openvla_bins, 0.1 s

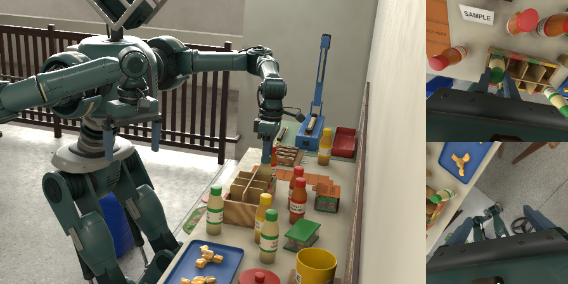R -188 20 1201, -6 94 34, -80 16 -58, 110. L 159 45 1525, -6 93 35, -29 32 -90, 27. Base. Camera 703, 5 -94 -35

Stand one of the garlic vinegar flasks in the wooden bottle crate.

128 128 128 128 128 128 255 128 129 128 128 128 128 89 128 128 128
